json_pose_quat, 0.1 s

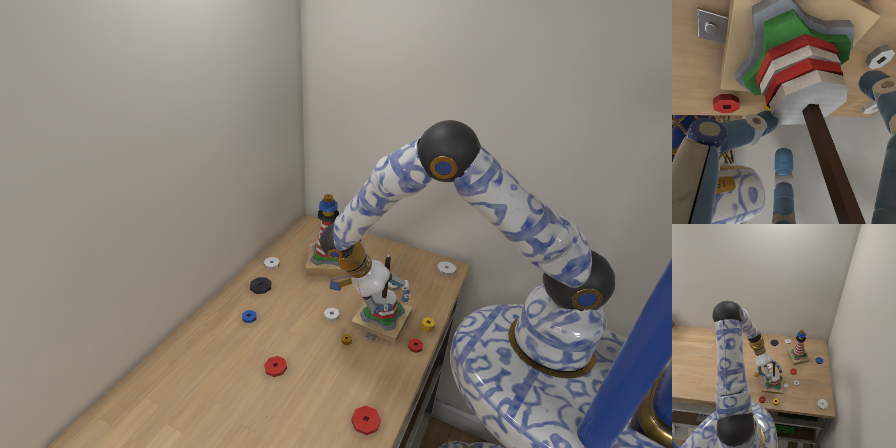R 409 38 87, -30 -47 -83, 15 -88 45, 67, tips 0 -15 145, 67 35 146, -29 17 147. Base. Camera 2 738 843, 53 -64 -56, -76 -65 2
{"arm": {"position": [0.409, 0.038, 0.087], "rotation": [0.243, 0.955, 0.034, -0.165], "gripper": 0.067, "thumb": [0.000, -0.015, 0.145], "index": [0.067, 0.035, 0.146], "middle": [-0.029, 0.017, 0.147]}, "base": [0.000, 0.000, 0.000]}

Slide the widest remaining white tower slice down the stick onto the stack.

{"arm": {"position": [0.410, 0.041, 0.091], "gripper": 0.066, "thumb": [0.000, -0.014, 0.144], "index": [0.068, 0.035, 0.146]}}
